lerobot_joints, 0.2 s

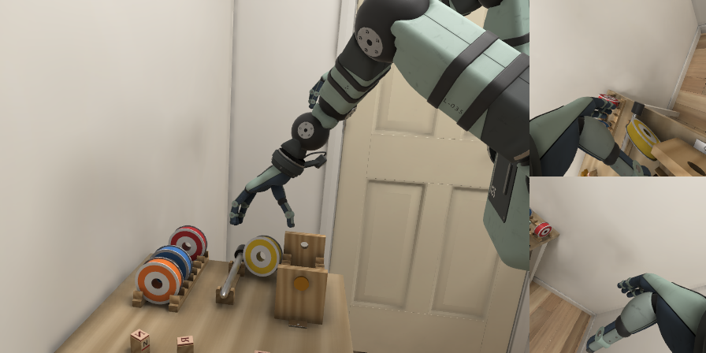R joints 168 -14 -42 108 -45 -27 2, 475 -301 1127, 0 0 -100, 100 0 0, 81, tips 13 -10 103, 18 89 104, 3 90 105, -11 90 102. L joints 128 -5 51 92 59 -7 -2, 522 20 910, -12 20 -97, -99 2 13, 81, tips 12 16 100, 18 -95 101, 3 -96 102, -10 -96 99. Torso joints 663. Base. Camera 277 686 1186, 34 -91 -25, -93 -36 5
{"right_j1.pos": 167.7, "right_j2.pos": -14.2, "right_j3.pos": -42.4, "right_j4.pos": 108.4, "right_j5.pos": -45.0, "right_j6.pos": -27.3, "right_j7.pos": 1.7, "right_grip.pos": 100, "right_thumb_x.pos": 12.5, "right_thumb_y.pos": -10.3, "right_thumb_z.pos": 103.3, "right_index_x.pos": 17.7, "right_index_y.pos": 89.0, "right_index_z.pos": 104.3, "right_middle_x.pos": 3.3, "right_middle_y.pos": 89.6, "right_middle_z.pos": 105.3, "right_ring_x.pos": -10.5, "right_ring_y.pos": 89.9, "right_ring_z.pos": 102.2, "left_j1.pos": 128.0, "left_j2.pos": -4.8, "left_j3.pos": 51.3, "left_j4.pos": 92.2, "left_j5.pos": 58.8, "left_j6.pos": -7.1, "left_j7.pos": -2.4, "left_grip.pos": 100, "left_thumb_x.pos": 12.4, "left_thumb_y.pos": 16.4, "left_thumb_z.pos": 99.6, "left_index_x.pos": 17.6, "left_index_y.pos": -94.9, "left_index_z.pos": 101.1, "left_middle_x.pos": 3.2, "left_middle_y.pos": -95.6, "left_middle_z.pos": 101.9, "left_ring_x.pos": -10.4, "left_ring_y.pos": -95.7, "left_ring_z.pos": 99.2, "t1.pos": 662.7, "forward.pos": 0.0, "left.pos": 0.0, "turn_left.pos": 0.0}

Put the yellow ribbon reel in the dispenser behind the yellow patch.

{"right_j1.pos": 167.7, "right_j2.pos": -14.1, "right_j3.pos": -42.4, "right_j4.pos": 108.3, "right_j5.pos": -45.0, "right_j6.pos": -27.3, "right_j7.pos": 1.7, "right_grip.pos": 100, "right_thumb_x.pos": 12.5, "right_thumb_y.pos": -10.3, "right_thumb_z.pos": 103.3, "right_index_x.pos": 17.8, "right_index_y.pos": 89.0, "right_index_z.pos": 104.3, "right_middle_x.pos": 3.3, "right_middle_y.pos": 89.6, "right_middle_z.pos": 105.3, "right_ring_x.pos": -10.6, "right_ring_y.pos": 89.9, "right_ring_z.pos": 102.2, "left_j1.pos": 125.7, "left_j2.pos": -4.7, "left_j3.pos": 49.9, "left_j4.pos": 93.5, "left_j5.pos": 57.6, "left_j6.pos": -4.1, "left_j7.pos": -1.1, "left_grip.pos": 100, "left_thumb_x.pos": 12.4, "left_thumb_y.pos": 14.8, "left_thumb_z.pos": 101.3, "left_index_x.pos": 17.6, "left_index_y.pos": -91.9, "left_index_z.pos": 102.5, "left_middle_x.pos": 3.2, "left_middle_y.pos": -94.2, "left_middle_z.pos": 102.9, "left_ring_x.pos": -10.4, "left_ring_y.pos": -92.8, "left_ring_z.pos": 100.2, "t1.pos": 662.6, "forward.pos": 0.0, "left.pos": 0.2, "turn_left.pos": 0.0}
